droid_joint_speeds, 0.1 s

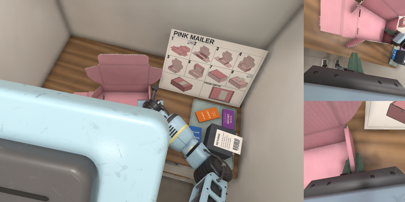R joints 47 30 -59 89 23 -65 48, 550 -180 24, 57 3 -82, 8 -100 2, 9. L joints 13 6 -16 122 28 -98 29, 381 95 98, 31 -46 -83, -6 -88 46, 0. Torso joints 519. Base. Camera 117 -156 915, 44 -4 -90, 5 -100 6

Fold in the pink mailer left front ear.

[0.00, 0.02, 0.00, -0.05, 0.06, 0.07, -0.06, 1.00, -0.10, -0.08, -0.15, -0.54, -0.14, 0.55, -0.18, 1.00, -0.001, 0.000, 0.000, 0.00]
